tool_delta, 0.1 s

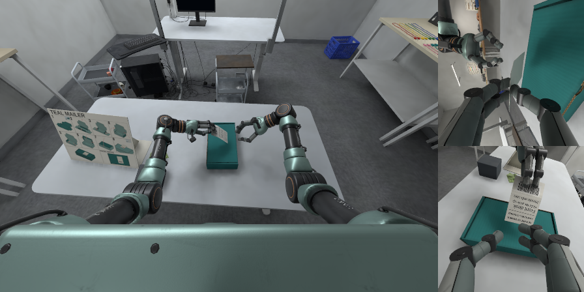R 107 604 453, -77 64 0, -18 -21 96, 24, tips 0 -21 145, 12 20 147, -12 20 147. L -31 591 475, 89 40 21, -41 91 -1, 0, tips 0 6 144, 12 -6 146, -12 -6 146. Base. Head 0 57. Camera 773, 0 84 54, 100 0 0

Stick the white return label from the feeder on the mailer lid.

R501499500500500500501t500501500i500501500m500501500 L501499499500500500500t500488494i500511495m500512494 B500500500
